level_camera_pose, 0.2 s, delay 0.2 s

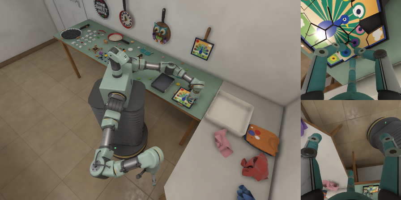R 48 924 192, 0 100 0, -23 0 97, 142, tips 0 -82 147, 71 41 147, -71 41 147. L 448 1092 829, 6 99 11, 54 -12 83, 28, tips 0 17 143, 24 -8 146, -23 -8 146. Base. Camera 1128, 4 80 60, 100 -5 0
R512731298500600500477500597142t500500500i500500500m500500500 L612773457506599511554488583028t500500500i500500500m500500500 B500500500

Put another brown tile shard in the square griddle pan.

L611774457516597519552475582014t500501500i485503495m514503495
